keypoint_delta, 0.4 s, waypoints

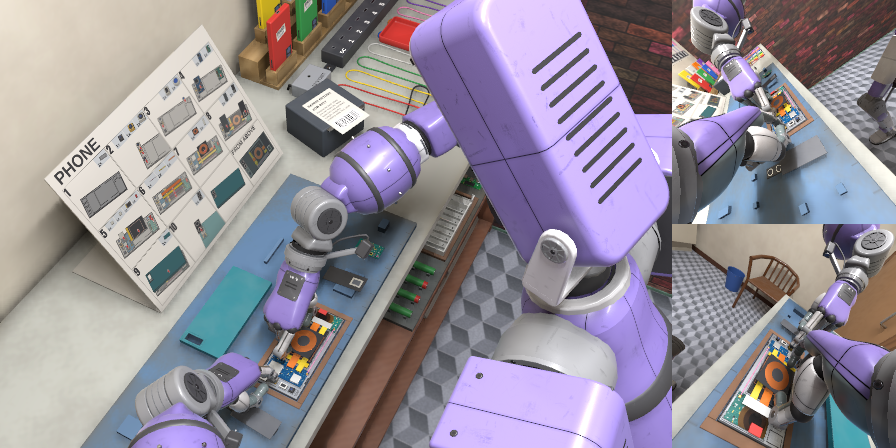R -66 1036 597, -2 100 -4, -46 -5 -89, 27, tips 17 19 107, 16 76 108, 7 45 63, -11 43 56. L -140 1026 473, -1 100 -1, -46 -1 -89, 0, tips 33 -78 94, 29 -110 121, 5 -40 64, -10 -38 59. Base. Camera 1057, 0 78 63, 100 0 0

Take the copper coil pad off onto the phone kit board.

R498487496498498496512502523t500505499i501493498m500500500r500500500 L502505502496500494496500494t500499500i500501501m500500500r500500500 B500500500
